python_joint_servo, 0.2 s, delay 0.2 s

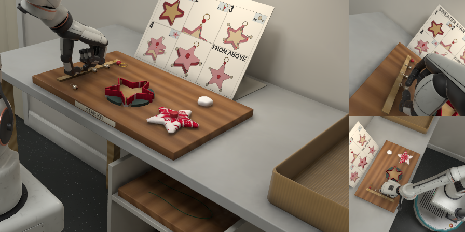R joints -43 5 123 -63 32 73, 512 323 41, 6 1 -100, 99 11 6, 1, tips 24 50 154, 26 82 156, 9 63 94, -14 58 84, -30 58 76. Torso joints 361. Camera -249 -832 656, 62 62 -47, 73 -67 8
arm.servo_j([-0.746, 0.095, 2.152, -1.108, 0.560, 1.280])
arm.gripper.move(0.001)
arm.move_thumb(0.024, 0.050, 0.154)
arm.move_index(0.026, 0.082, 0.156)
arm.move_middle(0.009, 0.063, 0.094)
arm.move_ring(-0.014, 0.058, 0.084)
arm.move_little(-0.030, 0.058, 0.076)
torso.move(0.361)

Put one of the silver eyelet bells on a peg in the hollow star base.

arm.servo_j([-0.541, 0.031, 2.123, -0.606, 0.515, 0.599])
arm.gripper.move(0.000)
arm.move_thumb(0.025, 0.051, 0.154)
arm.move_index(0.026, 0.080, 0.155)
arm.move_middle(0.009, 0.062, 0.095)
arm.move_ring(-0.014, 0.059, 0.084)
arm.move_little(-0.030, 0.057, 0.077)
